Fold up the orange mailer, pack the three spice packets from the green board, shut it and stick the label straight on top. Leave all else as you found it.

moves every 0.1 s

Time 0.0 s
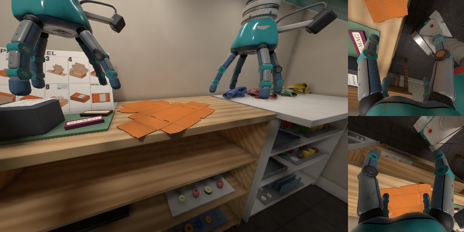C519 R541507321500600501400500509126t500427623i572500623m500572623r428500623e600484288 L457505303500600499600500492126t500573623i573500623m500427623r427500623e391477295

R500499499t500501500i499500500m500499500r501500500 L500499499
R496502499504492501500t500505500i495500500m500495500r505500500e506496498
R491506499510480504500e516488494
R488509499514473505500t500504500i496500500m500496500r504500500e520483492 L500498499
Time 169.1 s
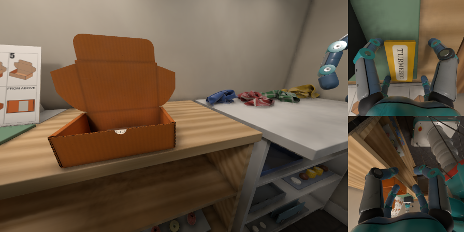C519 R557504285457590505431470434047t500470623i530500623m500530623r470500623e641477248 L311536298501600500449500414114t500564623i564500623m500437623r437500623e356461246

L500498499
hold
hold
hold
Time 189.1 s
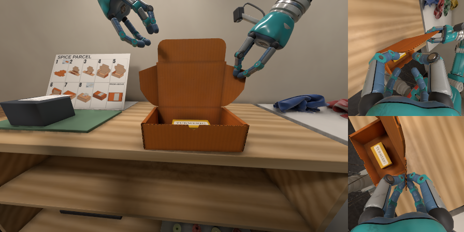C519 R544499334457587523589536529002t500493623i508500622m500508622r492500621e620471275 L484477338572569503561435546039t500526623i526500623m500474623r474500623e394469297

Ri482497488r512497493 L515492511474491486500
Ri482497488r512497493 L518499509480493490500
Ri482497488r512497493 L523509503490497495500
Ri482496488r512497493 L525514497
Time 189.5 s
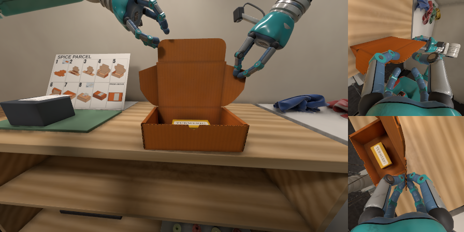C519 R544499334457587523589536529002t500493623i508500622m500508622r492500621e620471275 L493478342582557492546444569039t500526623i526500623m500474623r474500623e401474300

Ri482496488r512496493 L521513497
Ri482496488r512496493 L513509498t500496500i496500500m500505500r504500500
Ri482496488r512496493
Ri482496488r512496493 L501499498t500496500i496500500m500505500r504500500
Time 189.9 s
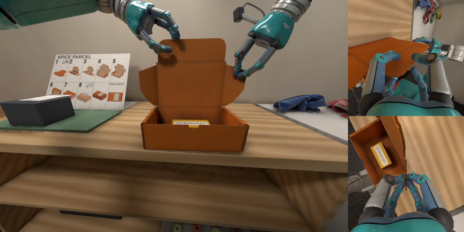C519 R544499334457587523589536529002t500493623i508500622m500508622r492500621e620471275 L499482341582557492546444569033t500523623i524500623m500477623r476500623e404476301

Ri482496488r512496493 Lt500496500i496500500m500505500r504500500
Ri482496488r512496493 Lt500496500i496500500m500505500r504500500
Ri482496488r512496493 Lt500496500i496500500m500505500r505500500
Ri482496488r512496493 Lt500496500i496500500m500505500r505500500
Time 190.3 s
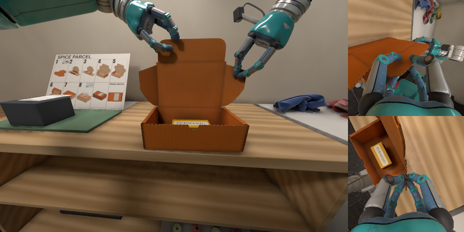C519 R544499334457587523589536529002t500493623i508500622m500508622r492500621e620471275 L499482341582557492546444569023t500518623i520500623m500482623r481500623e404476301

Ri482496488r512496493 Lt500496500i496500500m500505500r505500500
Ri482496488r512496493 Lt500496500i495500500m500505500r505500500
Rt500516490i482496488r512496493 Lt500496500i495500500m500506500r505500500
Ri482496488r512496493 Lt500496500i495500500m500506500r505500500
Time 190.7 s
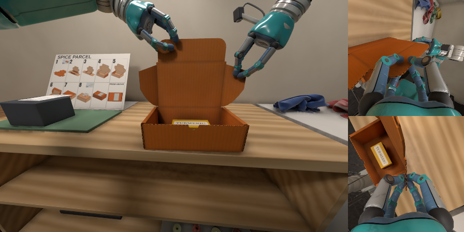C519 R544499334457587523589536529002t500493623i508500622m500508622r492500621e620471275 L499482341582557492546444569013t500514623i515500623m500488624r486500623e404476301

Ri482496489r512496494 Lt500496500i495500500r505500500
Ri482496489r511496494 Lt500496500i495500500r504500500
Ri482496489r511496494 Lt500492495i488500493m500514492r512500493
Rt500515490i483496489r511496494 Lt500485490i478500484m500525482r522500484
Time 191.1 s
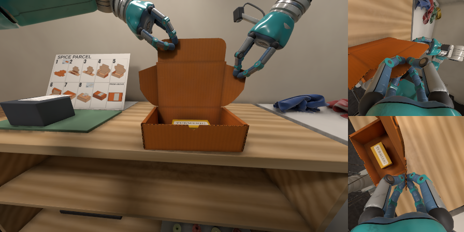C519 R544499334457587523589536529002t500493623i508500622m500508622r492500621e620471275 L499482341582557492546444569005t500510623i509500623m500491624r491500623e404476301

Ri483496489m500484490r510496494 Lt500483488i476500481m500528478r525500481
Ri484496490m500485491r509496495 Lt500485490i478500484m500526480r522500483
Rt500514491i484496490r509496495 Lt500483488i476500481m500528477r525500480
Ri484496490r509496495 Lt500482487i475500479m500529475r526500479
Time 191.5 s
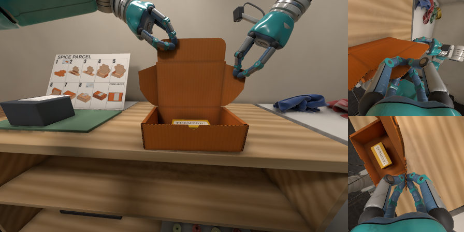C519 R544498334457587523588536529002t500493623i508500622m500508622r492500621e620471275 L499482341582557492546444569002t500508621i508500621m500493622r493500621e404476301

Ri484496490r509496495 Li474500479m500530475
Ri484496490m500486491r509496495 Lt500481486i472500477m500531472r528500476
Ri485496490r509496495 L499498497506500500500t500479484i470500474m500533469r530500473
Ri485496490r509496495 L498499492518499499500
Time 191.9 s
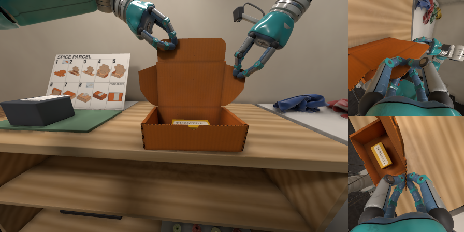C519 R544498334457587523589536529002t500493623i508500622m500508622r492500621e620471275 L499482340582557494546441567002t500508621i508500621m500493622r493500621e403476301

Ri485496490r509496495 L497501487529499498500
Ri484496490r509496495 L497504483539500497500
Rt500515491i484496490m500485491r509496495 L497507483543500497500
Rt500515490i484496489r510496494 L497511485543500497500r529500474
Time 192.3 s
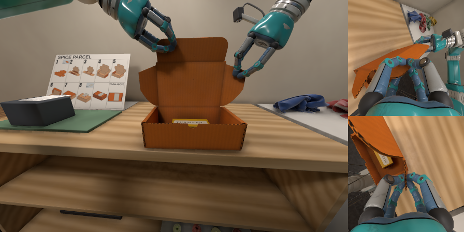C519 R544498334457587523588536529003t500492623i508500622m500508622r492500621e620471276 L499484335584549523543414528002t500508621i508500621m500493622r494500621e391478295

Ri484496490r510495495 L498513486542500497500
Ri484495490r509495495 L499516487541501497500e490550485
Ri484495490r509495495 L499517490541500497500e498570482
Ri484495490r510495494 L498516494539499497500e501566479
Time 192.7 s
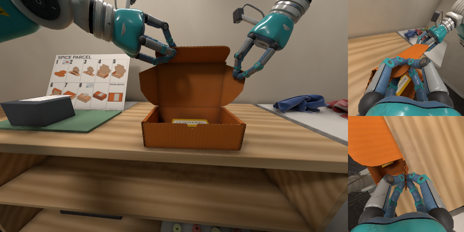C519 R544499334457587523589536529003t500492623i508500622m500509622r492500622e620471276 L498489330586523546538412472002t500508621i508500621m500493622r493500621e386496289

Ri484495490r510495494 L498514496530499498500e503552480
Ri484495490r509495494 L499502500504499500500e504518495
Ri484495490r509495495 L499491503478500501500
Ri484495490r510495495 L499485506463500503500
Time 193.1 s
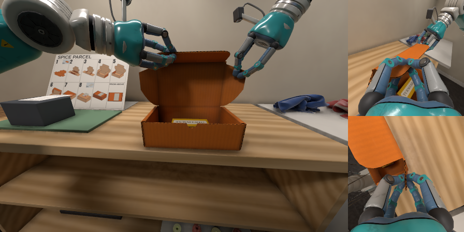C519 R544499334457587523588536529003t500492623i508500622m500508622r492500621e620471276 L498490330586518548538415464002t500508621i508500621m500493622r493500621e387504287

Ri484495489m500484490r510495494 L500484508459500503500
Rt500516489i484495489r510495494 L500486510460499503500
Ri484495489r510495494 L500488509464499503500t500484489i476499482m500527478r523499482
Ri484495489r510495494 L499492505477500502500t500494497i491500495m500510494r509500495
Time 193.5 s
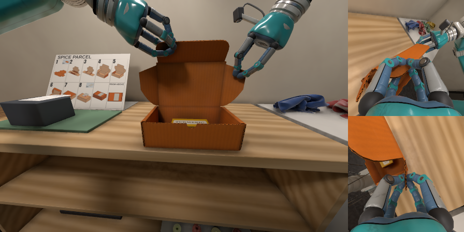C519 R544499334457587523588536529002t500493623i508500622m500508622r492500621e620471276 L499485334584545530542411516002t500508621i508500621m500493622r493500621e392488295

Ri483495489r511495494 L499496501t500501500i501500500m500499500r499500500
Ri483495489m500483489r511495493 Lt500502500i502500500m500498500r498500500
Rt500517489i482495489r511495493 Lt500503500i503500500m500497500r497500500
Ri483495489r511495493 Lt500504500i504500500m500496500r497500500
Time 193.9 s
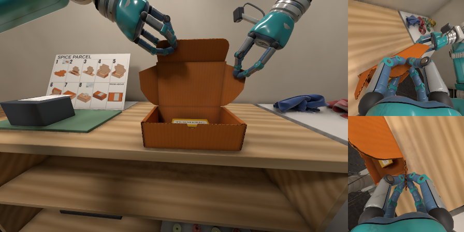C519 R544499334457587523589536529002t500493623i508500622m500508622r492500621e620471276 L498484334584547526543412522008t500511622i511500622m500490623r490500622e393487295

Ri482495489r511495494 Lt500514500i514500500m500484499r485500500
Ri482495489r511495494 Lt500523501i523500500m500477500r478500501
Ri482495489r511495494 Lt500517501i519500501m500481500
Ri483495489r511495494 Li511500501m500489501
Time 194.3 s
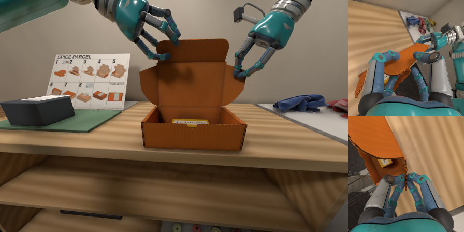C519 R544499334457587523589536529002t500493623i508500622m500508622r492500621e620471275 L498484334584547526543412522046t500531623i529500622m500472623r472500623e393487295

Ri483495489m500484490r511495494
Ri483495489r511495494
Rt500516489i483495489r511495494 L499498498t500504500i504500500m500496500r495500500
Ri483495489r510495494 L491494496m500496500
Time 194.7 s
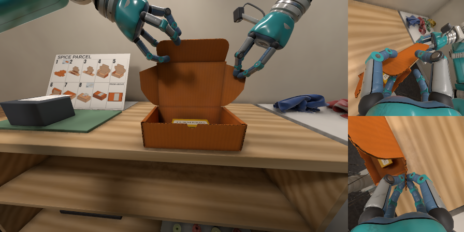C519 R544499334457587523589536529002t500493623i508500622m500508622r492500621e620471275 L498484334584547526543412522053t500534623i533500623m500467623r467500623e392487295

Ri483495489r510495494 L482488493i504500500m500496500r496500500
Ri483495489m500485490r510495494 L473483490t500504500i505500500m500495500r495500500
Ri483495489r510495494 L471482490498499500500
Ri483495489r510495494 L486486496489494503500
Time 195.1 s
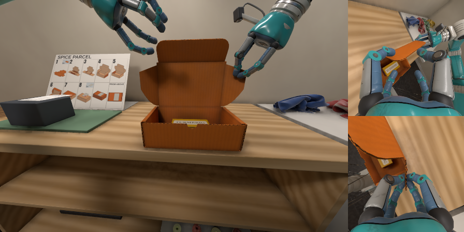C519 R544499334457587523589536529002t500493623i508500622m500508622r492500621e620471275 L488478331584548527542413524063t500539623i538500623m500462623r461500623e384484290

Ri483495489m500484490r511495494 L504491503478487506500r499500500
Rt500517489i483495489r511495494 L514493506474483508500
Ri482495489r511495494 L513493506475482509500
Ri482495489r511494494 L512493506476480509500
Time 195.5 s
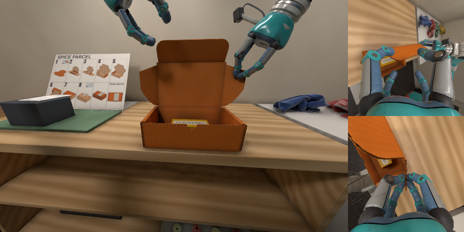C519 R544499334457587523589536529002t500493623i508500622m500508622r492500621e620471275 L491476333572565524541432561065t500539623i539500623m500461623r460500623e393472296

Ri483495488r511494493 L513494506477478509500
Ri483494489r511494494 L513494506478477509500
Ri483494489r511494494 L512495506479476509500
Ri483494489r511494494 L512495505481476509500
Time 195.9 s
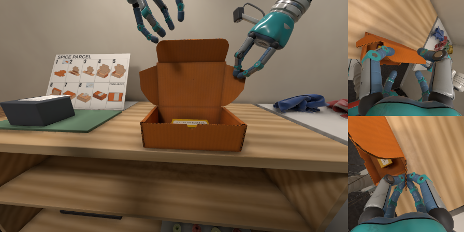C519 R544499334457587523589536529002t500493623i508500622m500508622r492500621e620471275 L496475337554582521522463590065t500539623i539500623m500461623r460500623e407461301

Ri483494489r511494494 L513495506483475510500
Ri483494489r511494494 L514496506484473510500
Ri483494489r511494494 L514497506486472510500
Ri483494489r511494494 L514498507487472511500
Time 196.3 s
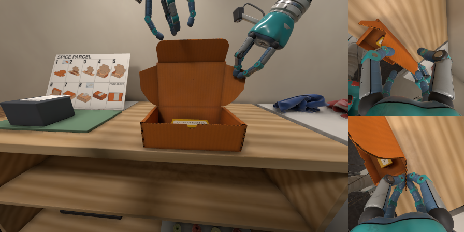C519 R544499334457587523589536529002t500493623i508500622m500508622r492500621e620471275 L501474340533593516487488598065t500539623i539500623m500461623r460500623e424451303

Ri483494489m500485491r511494494 L515500507489472511500
Ri483494489r511494494 L517502507491472512500
Ri483494489r511494494 L519504507492472512500
Ri483494489r511494494 L522510507495476510500
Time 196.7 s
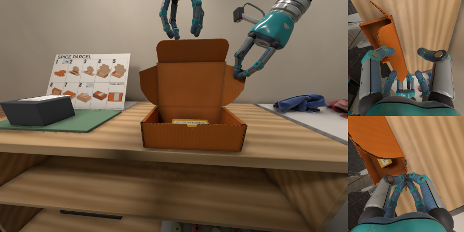C519 R544499334457587523589536529002t500493623i508500622m500508622r492500621e620471275 L508475343509599510448497585065t500539623i539500623m500461623r460500623e447445300

Ri483494489r511494493 L521514507497482507500
Ri483494490r511494494 L512509504499490504500
Ri483494489r511495494 L504502501
Rt500517488i483494489r511494494
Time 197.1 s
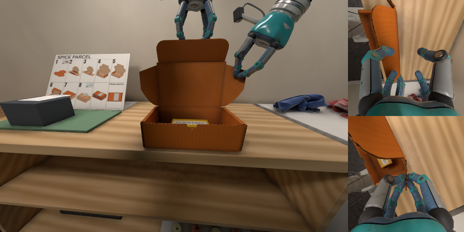C519 R544499334457587523589536529002t500493623i508500622m500508622r492500621e620471275 L514480345501600508435495576065t500539623i539500623m500461623r460500623e460446296

Ri483494489r511495494 L499498499500500500500
Ri483494489r511495494 L500498499
Ri483494489r511495494
Ri483494489r511495494
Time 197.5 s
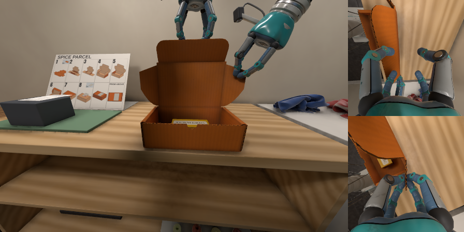C519 R544499334457587523589536529002t500493622i508500622m500508622r492500621e620471275 L514480345500600507435495576065t500539623i539500623m500461623r460500623e461446296

Ri483494489r511495494 L500499498
Ri483494489r511495494 L498504492
Ri483494489r511494494 L496509486499499500500
Ri483494489r511494494 L495511484
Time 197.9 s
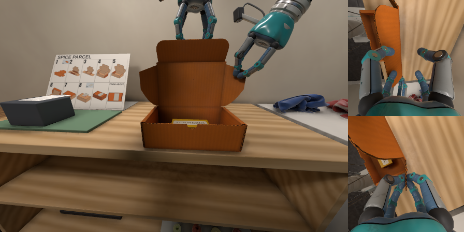C519 R544499334457587523589536529002t500493622i508500622m500508622r492500621e620471275 L513482342500600507434495575065t500539623i539500623m500461623r460500623e456447298

Ri483494489r511494494 L497512485
Ri483494489r511495494 L499514487
Ri483494489r511495493 L499517490
Ri483494489r511495493 L499518493502500500500m500498500
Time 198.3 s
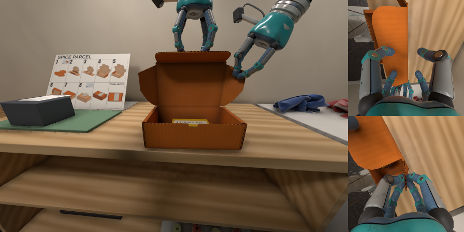C519 R544499334457587523588536529003t500493623i508500622m500509622r492500621e620471276 L512488337501600507434495575064t500539623i539500623m500462623r460500623e450450301

Ri484494489r511495493 L499519496504500500500
Ri484493489r511495493 L500519501505500500500
Ri483493489r511495493 L501518504505501500500i503500501m500498501
Ri483493489m500484490r511495493 L501517508505501500500
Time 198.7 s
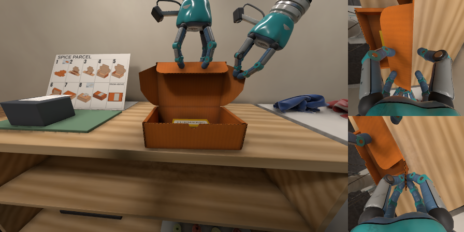C519 R544499334457587523589536529002t500493622i508500622m500509622r492500621e620471276 L512495337501599513434491575066t500539623i538500622m500460623r460500623e446454303

Ri482493489r511495494 L500514509504500500500i503500502m500501500
Ri482493488m500483489r512494493 L500503502501500500500m500501500
Rt500518487i482493488r512494493 L500490494498500500500i501500501
R498498497500505500500i482493488r512494493 L499479491495500500500
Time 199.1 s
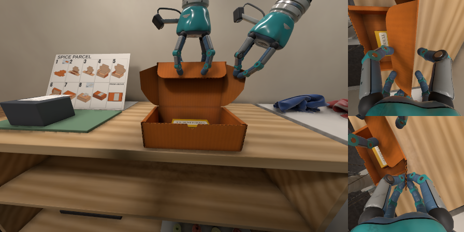C519 R544499334457587523589536529002t500493622i508500622m500508622r492500621e620471275 L512497338501599514434490575067t500539623i541500624m500459623r460500623e446454303

R497498495500511500500i481493488r512494493 L499472494494500500500i499500499m500502500
R497498494500513500500i481493487r513494492 L500466501495500500500i498500499
R497499495501513500500i481493487r513494492 L501465506
R497499496501514499500i481493487r513494492 L501477505
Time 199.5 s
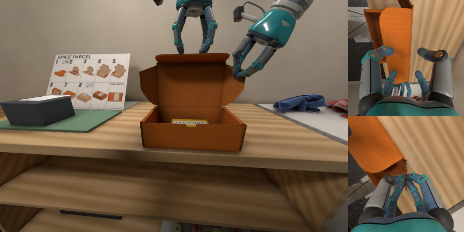C519 R543499332462587531592536513002t500493622i508500622m500508622r492500621e621470275 L512484338501600507434495575066t500539623i540500623m500460623r460500623e451448300

R497498496500513499500t500514491i485495491m500486492r510497495 L500491501500500500500
R497498497500508500500t500505497i495498497m500495497r503498498 L499498500
Rt500499500i501500500m500501500r499500500
Rt500498500i502500500m500502500r498500500
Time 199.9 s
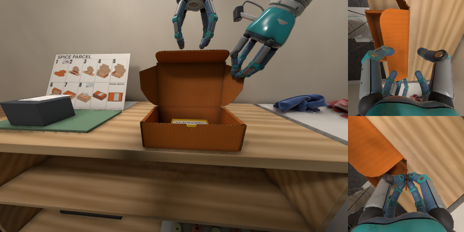C519 R542499332466587536593536501004t500492623i509500623m500509622r491500621e620468275 L512482339501600507434495575065t500539623i540500623m500461623r460500623e452447299

Rt500497500i503500500m500503500r497500500
Rt500496500i504500500m500504500r496500500
Rt500486500i513500500m500513500r485500501
Rt500480499i517500500m500516500r482500501
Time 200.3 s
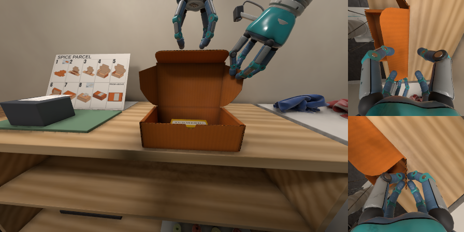C519 R542498332466587536593536501016t500485623i514500623m500515622r486500622e620468275 L512482339501600507434495575065t500539623i540500623m500461623r460500623e452447299

Rt500481499i513500500r487500501
Rt500488499m500507501
R501497498t500496501i503500501r498500501
R503491496t500502501
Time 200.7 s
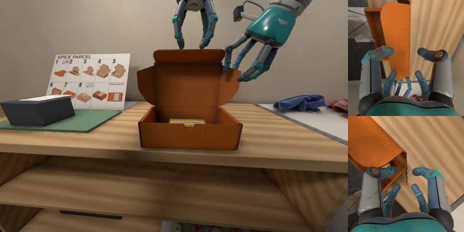C519 R542498332466587536593536501047t500467622i527500623m500527623r473500623e620468275 L512482339501600507434495575065t500539623i540500623m500461623r460500623e452447299

R505483493t500505501
R508477490
R509475490t500503500
R506484493
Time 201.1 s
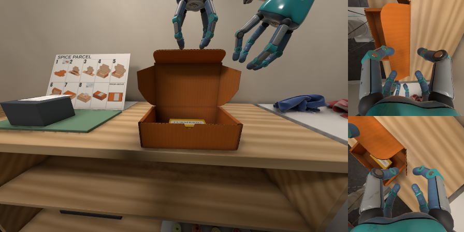C519 R545490328466587536593536501042t500472623i528500623m500527623r473500623e623464272 L512482339501600507434495575065t500539623i540500623m500461623r460500623e452447299

hold
R500498499
hold
R500498499500501501500i498500500m500499500r501500500 L498497498501500499500t500497500i496500500m500503500r503500500
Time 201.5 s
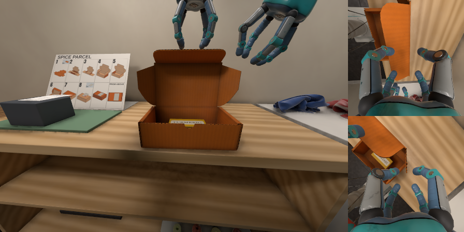C519 R546489328466587536593536501042t500472623i528500623m500527623r473500623e623464272 L512482339501600507434495575065t500539623i540500623m500461623r460500623e452447299

R502500500501507507500t500501500i499500500 L486494497505503496500t500493499i490500498m500510498r510500498
R504501501502514513500 L472490495509506492500t500497500i497500500m500503500r503500500
R504502502503518516500 L462489493512508489500t500493499i491500498m500510498r509500498
R504502502502518518500 L455493491514509488500t500498500i497500500m500504500r503500500
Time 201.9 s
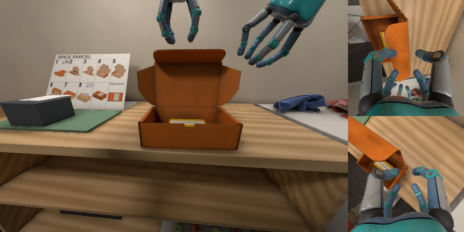C519 R547489329459580544585551486040t500473623i527500623m500527623r473500623e628467267 L502479337512597519440492579053t500534623i533500622m500467623r467500622e432447302

R506503503501518521500i498500499m500498499r502500499 L450500490516509488500t500490498i486500497m500514496r514500497
R506503504501518523500t500501500i499500500m500499500r501500500 L446508492519510487500t500497500i497500500m500504500r503500500
R506504503501518524500i498500500m500498500r501500500e515512479 L445515494521511486500t500491498i488500497m500512497r512500497
R506504504500517525500t500504499i493500498m500494498r506500498e515516479 L451522497524512486500t500500501i500500501m500499501r500500501
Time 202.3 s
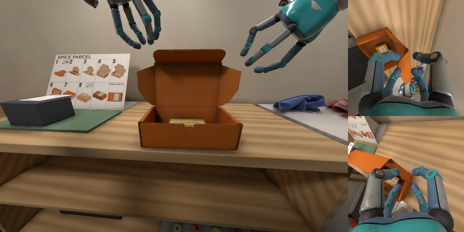C519 R549491331449564558557576467038t500474623i526500623m500525623r474500623e635473259 L480482335535584541449480584036t500527622i524500621m500477621r476500621e394456295

R507505505499516527500t500501500i499500500m500499500r501500500e513520480 L459526500527512486500t500503501i504500502m500496502r496500502
R507506505498515528500 L470526504529511486500t500499501i499500501m500500501r500500501
R506506505498514528500i501500500m500501500r499500500 L478524507530509486500t500498501i501500502m500498502r499500502
R505508505498512528500i501500500m500501500r499500500 L485523508530508487500t500494499i492500498m500508498r508500498
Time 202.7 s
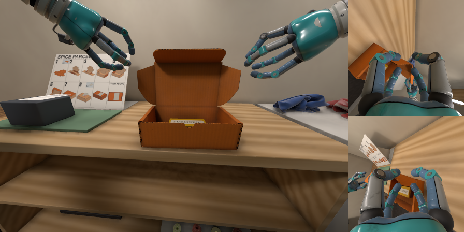C519 R552493334441542569513589457035t500475623i524500623m500524623r476500623e639482251 L466493337558551564455455577035t500525623i524500622m500477622r476500622e369471276

R504508505498509528500i499500500 L491521510529507488500t500498501i500500501m500500501r500500501
R504508505497507526500t500504499i494500499m500495499r505500499 L495518510527506489500t500497499i495500499m500505499r504500499
R503507505497506524500t500499500i501500500m500501500r499500500 L498516509525504490500t500501501i503500502m500497502r497500502e507582480
R502508505498505524500t500500501m500501501r499500501 L498513508520502492500i503500501m500497501r498500501e515582479
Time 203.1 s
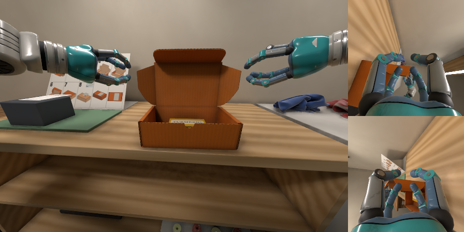C519 R554497336437521574473584453032t500477622i521500622m500522622r478500622e638499246 L464501341570513570453434559029t500522622i521500622m500480622r479500622e366498266

R501510505497504527500t500499501i503500501r498500501 L497507506511499495500i503500501e512549486
R501509504497503525500 Le505516496
R502504502499502514500
hold
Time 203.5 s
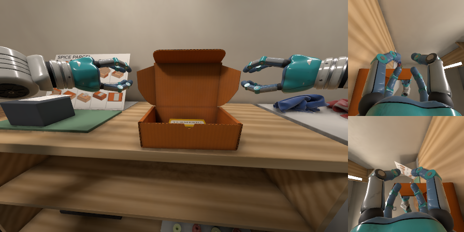C519 R554500338436503577445569452035t500476623i524500623m500524623r476500623e633515242 L463503343570503572450431552034t500524623i523500623m500476623r477500623e369510263

hold
hold
hold
R489498499 L510498498e508511504
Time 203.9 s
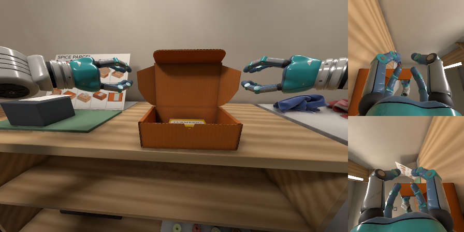C519 R554500338436502577445569452035t500476623i524500623m500524623r476500623e633515242 L463503343570503572449431552034t500524623i523500623m500476623r476500623e369510263

R480498498 L521498495e517521508
R479498496 L523498492e520524506
R481498493 L521498489e519523503
R481498491 L520498488e520523502
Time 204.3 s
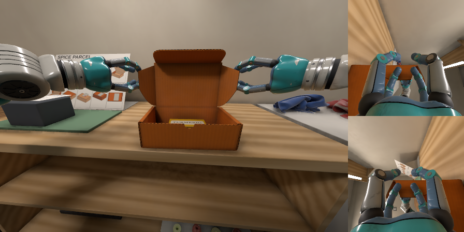C519 R546500337436502577445569452035t500476623i524500623m500524623r476500623e626523245 L472502340570503572449431552034t500524623i523500623m500476623r476500623e377520265

R482498493500498500500 L519498490500502500500e518520502
R484498497500490500500 L516499495500511500500e503497507
R486498501500482501500 L511499500500518500500e486470514
R491498502500483501500 L506498503500516499500e483460516
